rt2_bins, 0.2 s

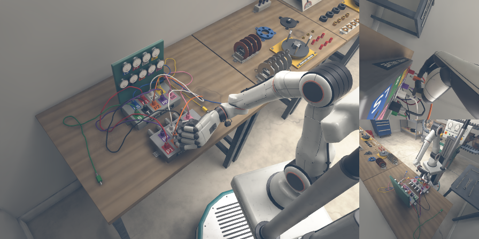R 391 378 100, 43 85 -30, -89 46 2, 1, tips 26 49 155, 26 79 157, 9 65 88, -14 62 79, -32 60 71. Base. Camera -175 574 1059, 54 -21 -82, -30 -95 5

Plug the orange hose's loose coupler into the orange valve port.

0 128 127 121 127 120 128 255 128 132 125 129 124 125 128 128 128 128 128 128 128 128 129 128 128 128
